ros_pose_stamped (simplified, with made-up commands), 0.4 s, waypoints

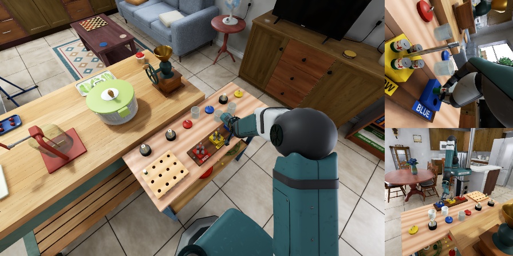R 464 481 73, 50 -2 -87, 12 99 5, 2, tips 16 34 124, 17 57 126, 7 45 63. Base. Head 50 57. Camera -15 227 805, 35 42 -84, 77 -64 0
pose: {position: {x: 0.4644, y: 0.4807, z: 0.0726}, orientation: {x: 0.066, y: 0.964, z: 0.007, w: 0.257}}
gripper: {position: 0.0025}
thumb: {thumb_x: 0.0158, thumb_y: 0.0335, thumb_z: 0.1240}
index: {index_x: 0.0165, index_y: 0.0573, index_z: 0.1257}
middle: {middle_x: 0.0068, middle_y: 0.0448, middle_z: 0.0630}
base: {forward: 0.0000, left: 0.0000, turn_left: 0.000}
head: {pan: 0.872, tilt: 0.995}

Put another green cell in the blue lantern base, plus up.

pose: {position: {x: 0.4640, y: 0.4804, z: 0.0598}, orientation: {x: 0.066, y: 0.964, z: 0.007, w: 0.257}}
gripper: {position: 0.0000}
thumb: {thumb_x: 0.0161, thumb_y: 0.0356, thumb_z: 0.1230}
index: {index_x: 0.0165, index_y: 0.0544, index_z: 0.1247}
middle: {middle_x: 0.0068, middle_y: 0.0448, middle_z: 0.0629}
